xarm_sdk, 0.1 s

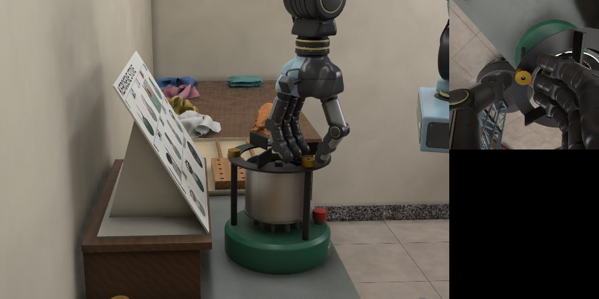R 383 502 1042, 0 -1 -100, 92 -38 1, 31, tips 0 -28 176, 30 25 178, 0 26 178, -30 26 178. Base. Camera 241 1598 1369, 25 -92 -29, -96 -27 0
arm.set_servo_cartesian([383.0, 502.3, 1042.4, 179.7, 0.3, 67.5])
arm.set_gripper_position(170)
arm.move_thumb(0.0, -28.1, 176.0)
arm.move_index(30.3, 25.5, 177.8)
arm.move_middle(0.0, 25.7, 178.1)
arm.move_ring(-30.3, 26.0, 178.1)
base.move(0.0, 0.0, 0.0)

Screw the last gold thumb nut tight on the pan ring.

arm.set_servo_cartesian([383.1, 502.7, 1043.1, 180.0, 0.3, 90.0])
arm.move_thumb(0.0, -28.0, 176.1)
arm.move_index(30.3, 25.8, 177.9)
arm.move_middle(0.0, 26.1, 178.0)
arm.move_ring(-30.3, 26.3, 178.0)
base.move(0.2, 0.1, 0.0)
